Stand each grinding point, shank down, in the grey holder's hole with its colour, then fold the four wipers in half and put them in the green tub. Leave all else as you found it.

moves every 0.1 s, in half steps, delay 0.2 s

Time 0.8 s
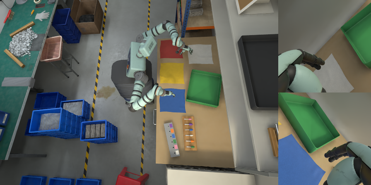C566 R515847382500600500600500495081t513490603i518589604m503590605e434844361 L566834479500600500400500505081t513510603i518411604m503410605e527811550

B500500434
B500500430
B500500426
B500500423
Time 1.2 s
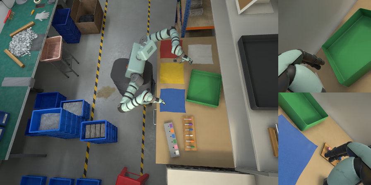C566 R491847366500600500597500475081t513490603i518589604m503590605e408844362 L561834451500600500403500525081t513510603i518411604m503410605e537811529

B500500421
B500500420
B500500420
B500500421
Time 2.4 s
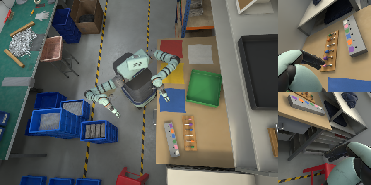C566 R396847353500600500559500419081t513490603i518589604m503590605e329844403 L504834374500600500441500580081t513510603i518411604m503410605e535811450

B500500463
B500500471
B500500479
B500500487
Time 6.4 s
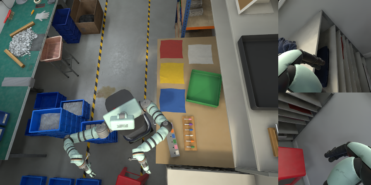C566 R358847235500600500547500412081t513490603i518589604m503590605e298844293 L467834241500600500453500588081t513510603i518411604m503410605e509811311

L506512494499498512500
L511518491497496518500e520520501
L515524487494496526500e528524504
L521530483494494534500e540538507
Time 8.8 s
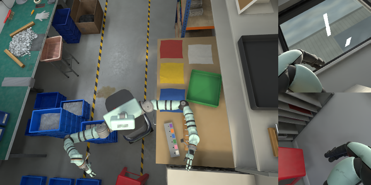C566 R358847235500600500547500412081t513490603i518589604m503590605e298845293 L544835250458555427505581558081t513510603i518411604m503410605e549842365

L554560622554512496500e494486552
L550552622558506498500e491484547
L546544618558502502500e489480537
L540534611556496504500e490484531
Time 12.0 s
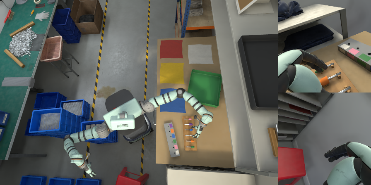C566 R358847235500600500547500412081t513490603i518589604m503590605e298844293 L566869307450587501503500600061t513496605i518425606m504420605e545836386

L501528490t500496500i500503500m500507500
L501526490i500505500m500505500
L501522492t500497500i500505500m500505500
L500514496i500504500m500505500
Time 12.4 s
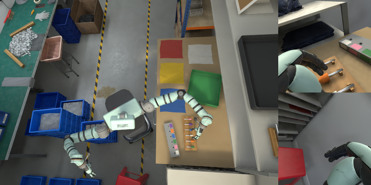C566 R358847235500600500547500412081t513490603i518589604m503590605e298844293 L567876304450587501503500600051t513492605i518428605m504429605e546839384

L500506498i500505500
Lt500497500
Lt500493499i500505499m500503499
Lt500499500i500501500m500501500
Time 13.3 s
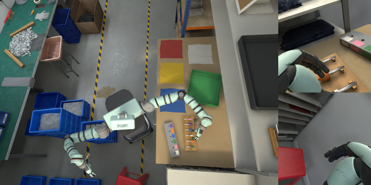C566 R358847235500600500547500412081t513490603i518589604m503590605e298844293 L568878303450587501503500600039t513487605i518435605m504435605e547840383

L494516502499500490500t500498500i500502500
L494520502501500488500t500494499i500504499m500502499
L494522500499500488500t501486497i500509498m500505499
L494522500499500488500t500498500i500501500m500501500
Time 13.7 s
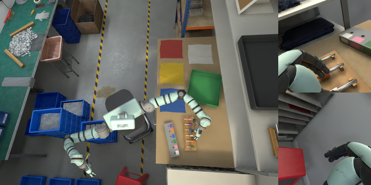C566 R358847235500600500547500412081t513490603i518589604m503590605e298844293 L567882303456590501503500600034t513484605i517437605m504437605e546839385

L496518500501500488500t500494499i500504500m500503500
L496512500501500490500t499505501i500497501m500500501
L496508502498502494500
hold
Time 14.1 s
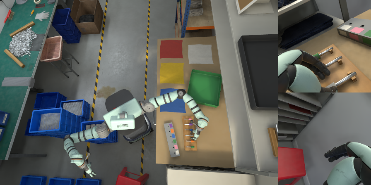C566 R358847235500600500547500412081t513490603i518589604m503590605e298844293 L566887302464593501503500600023t513476604i517442605m504440605e546838386

L500498502
hold
Lt500501500
Lt500498500i500503500m500503500
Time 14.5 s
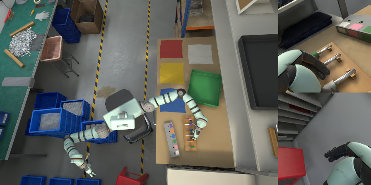C566 R358847235500600500547500412081t513490603i518589604m503590605e298844293 L566888302466594501504500600029t513481604i518440605m504439605e546838386

L498498502t501494499i500504499m500503499
L498500502t500498500i500502500m500502500
L500502504t500493499i500504499m500503499
L500502504t501486496i500509498m500505498
L500502502t500502500i500499500m499500500
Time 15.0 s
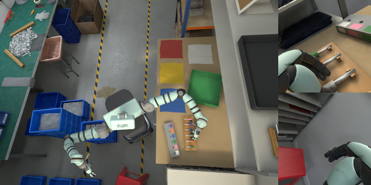C566 R358847235500600500547500412081t513490603i518589604m503590605e298844293 L566889302466594501504500600023t513477604i517443605m504442605e546838386

L498502502i500496501m500498501
Lt499510502
L498500502
L498502502t500502501
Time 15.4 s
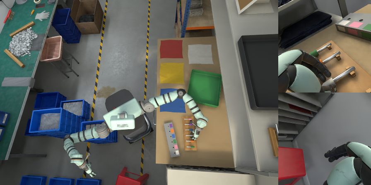C566 R358847235500600500547500412081t513490603i518589604m503590605e298844293 L566890302466594501504500600020t513476604i518444605m503444605e546839386

L500504502m500498501
L500506502t500499500
L500498502
Lm499497502
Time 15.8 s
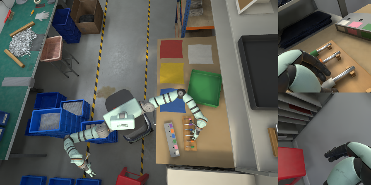C566 R358847235500600500547500412081t513490603i518589604m503590605e298844293 L566890302466594501504501600024t513480605i518443605m504444604e546839386

hold
hold
Lm499497501
hold
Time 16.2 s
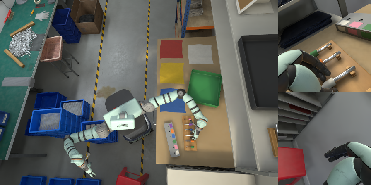C566 R358847235500600500547500412081t513490603i518589604m503590605e298844293 L566890302466594501504500600023t513479604i518443605m504443605e546839386

Lm499496501
L500498504502498500500
Lt500496500i500503500m500503501
L500498504t500495500i500504500
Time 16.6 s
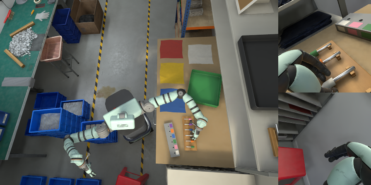C566 R358847235500600500547500412081t513490603i518589604m503590605e298844293 L566890302466594501503500600024t513479604i518443605m503443605e546839386

Li500504500m501505500
Lt500496500i500504500m500506499
Lt500496500i500504500m500506499
Lt500496500i500504500m500505500
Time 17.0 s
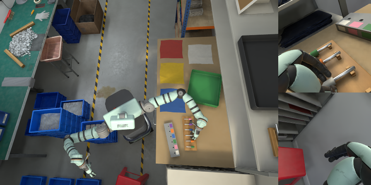C566 R358847235500600500547500412081t513490603i518589604m503590605e298844293 L566889303466594501503500600016t513474604i518447605m504446605e545838386

Lt500496500i500504500m500499500
Lt500498499i500502499m500501499
Lt501489496i500507497m500504498
Lt502481492i499512495m500508497
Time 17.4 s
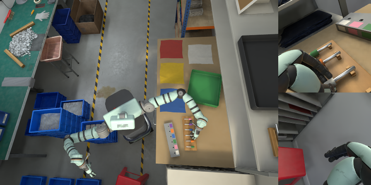C566 R358847235500600500547500412081t513490603i518589604m503590605e298844293 L566889303466594501503500600010t513472605i518450606m503448605e545838386

Lt502478490i499514494m501509496
Lt502483493i499512496m501509497
Lt502485494i500511496m501508497
hold
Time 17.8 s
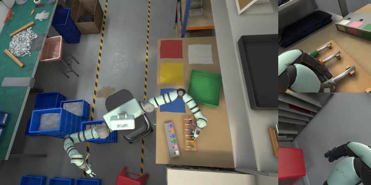C566 R358847235500600500547500412081t513490603i518589604m503590605e298844293 L566889303466594501503500600006t513468603i517451605m504449605e545838386

Lt501485494
hold
L498496502
L498492502
L498488502
L498484502t500490497i499506498
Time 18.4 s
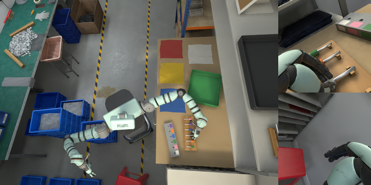C566 R358847235500600500547500412081t513490603i518589604m503590605e298844293 L566889303465594501503499600005t513468603i518452604m504449605e545838386

L500482502t500495499i500502500m499503499
L500480502t501500500i500499500m499500500
L498478502t501498500i500502500m500500501
L498476502t500506502i500497501m500498501
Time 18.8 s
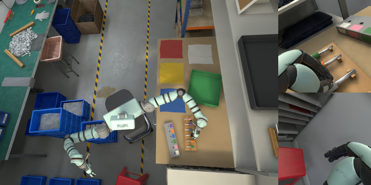C566 R358847235500600500547500412081t513490603i518589604m503590605e298844293 L566886303466594501503499600000t513463602i518455604m504454603e545837387

L500484502t500502502i500501501m500502501
Lt500500502i500503501m500503501
hold
Lt500498499i500502499m500501500
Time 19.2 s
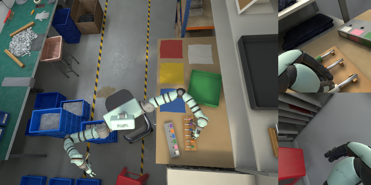C566 R358847235500600500547500412081t513490603i518589604m503590605e298844293 L566883303466594501503500600000t513466604i518454605m503454605e545837387

L498498502498500498500t501489496i499508497m500504498
L498500502498500494500t501491497i499506498m500503499
L496502502497500492500t501498499i500501499m500499500
L496502502495500490500t501506500i500495500m500494501
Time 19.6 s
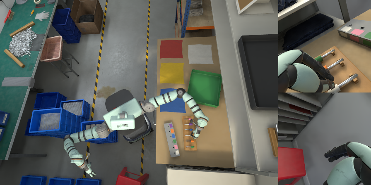C566 R358847235500600500547500412081t513490603i518589604m503590605e298844293 L567883303467594501503500600000t512463604i518457605m503457604e545836387

L496504504495500488500t500510500i500491500m500491500
L496506504495500488500t500506500i500495500m500495500
L496504502493500487500t500508500i500493500m500493500
L498506502495500490500i500496500
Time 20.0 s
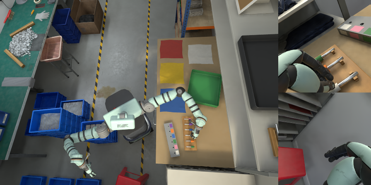C566 R358847235500600500547500412081t513490603i518589604m503590605e298844293 L566884303475597498503503600006t513470604i518451605m503451605e543834390

L498510504497500492500t500507500i500494500m500494500
L498510502
L498508502498500498500
L498508502
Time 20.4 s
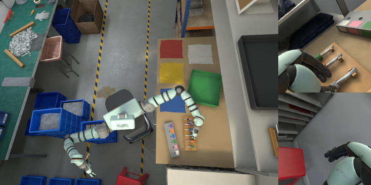C566 R358847235500600500547500412081t513490603i518589604m503590605e298844293 L566887303482598494503506600020t512477604i518445605m503445605e542832391

L500504502
L500502502
hold
hold
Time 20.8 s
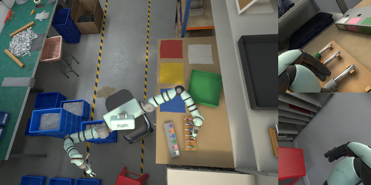C566 R358847235500600500547500412081t513490603i518589604m503590605e298844293 L566889303482598494503507600023t512479604i518443605m503443605e542832391

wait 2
L498498502
L498500502
hold
L500500502
L500502502
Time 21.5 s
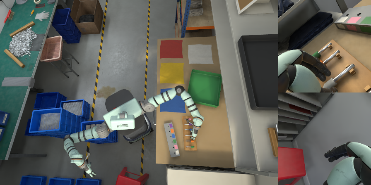C566 R358847235500600500547500412081t513490603i518589604m503590605e298844293 L566889303482598494503507600023t512479604i518443605m503443605e542832391

hold
L498500502
L498500502
L498502502t500500501
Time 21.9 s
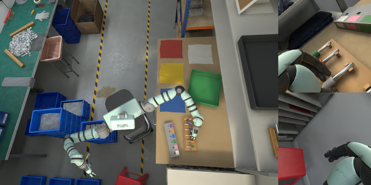C566 R358846235500600500547500412081t513490603i518589604m503590605e298844293 L566890303482598494503507600023t512478604i518443605m503443605e542833391

hold
L500504502
L500498500t501501501
hold
Lt501502500
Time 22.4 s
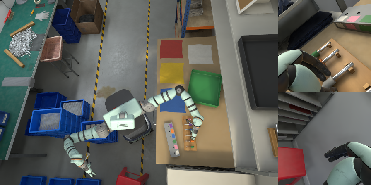C566 R358847235500600500547500412081t513490603i518589604m503590605e298844293 L566890303483598494503507600022t512477604i518443605m503443605e543833391

Lt500501500
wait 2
L500500502504500500500t500501500
L500500502506500500500t500497500i500503500m500502500
Lt500495500i500505500m500504500
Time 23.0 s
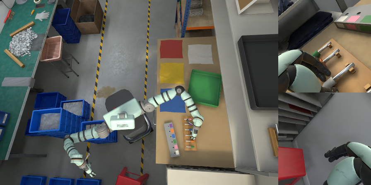C566 R358847235500600500547500412081t513490603i518589604m503590605e298844293 L566890303483598494503506600023t513478605i518443605m503443605e543833391

Li500505500m500504500
L498500502t500494500i500505500m500504500
Lt500495500i500505500m500504500
Lt500495500i500501500m500504501
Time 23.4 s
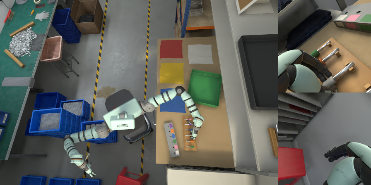C566 R358847235500600500547500412081t513490603i518589604m503590605e298844293 L566890303482598497503504600015t513474605i518448605m503447605e543833390

Lt500498499i500502499m500499500
Lt500493497i500505498m500501499
Lt501488495i499509497m500502498
Lt501486495i499510497m500504499
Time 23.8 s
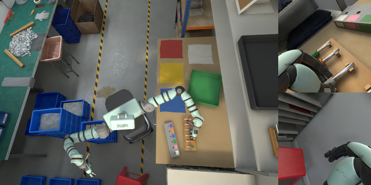C566 R358847235500600500547500412081t513490603i518589604m503590605e298844293 L566890303482598496503504600011t513473605i518449606m503449605e543833390

Lm500504499
hold
hold
L500498502
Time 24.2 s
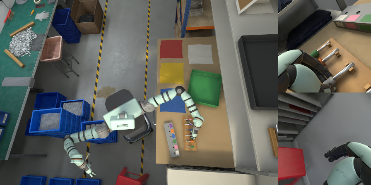C566 R358847235500600500547500412081t513490603i518589604m503590605e298844293 L566890303482598496503504600009t513471604i517450606m503449605e543833390

L500494502
L498488502
L498484504
L498480504
L498478502
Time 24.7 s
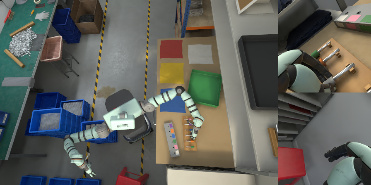C566 R358847235500600500547500412081t513490603i518589604m503590605e298844293 L566889303482598497503504600009t513471604i517450606m503449605e543833391

L500476500
L500478502
L498480502
L498482502
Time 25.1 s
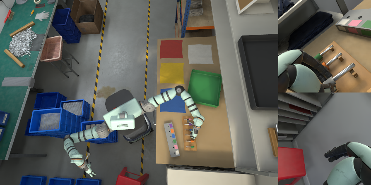C566 R358847235500600500547500412081t513490603i518589604m503590605e298844293 L566885303482598497503504600009t513471604i517450606m503449605e542832391

L500486502
L500490502
hold
hold
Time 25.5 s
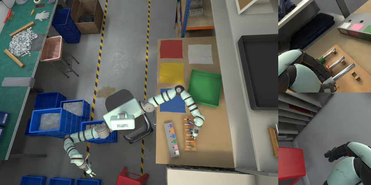C566 R358847235500600500547500412081t513490603i518589604m503590605e298844293 L566882303482598496503504600009t513471604i517450606m503449605e542831391

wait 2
L496496500498502498500
L492494497496504496500
L488490495493508491500
L483486491489512487500
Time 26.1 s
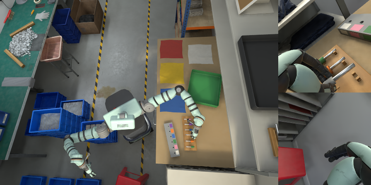C566 R358847235500600500547500412081t513490603i518589604m503590605e298844293 L566881302483598496504505600009t513471604i517450606m503449605e542831391

L479484486485514485500
L477482484483516483500
L475482484483516481500
L475482486483516481500
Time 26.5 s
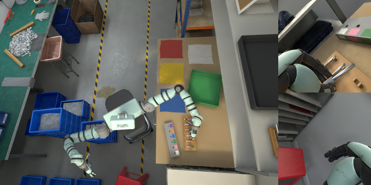C566 R358847235500600500547500412081t513490603i518589604m503590605e298844293 L562879299493599488514513598009t513471604i517450606m503449605e540829393

L477482486481518483500
L475484484481518483500
L475484484483516483500t501488496i500510496m500505498
L477484486483516483500
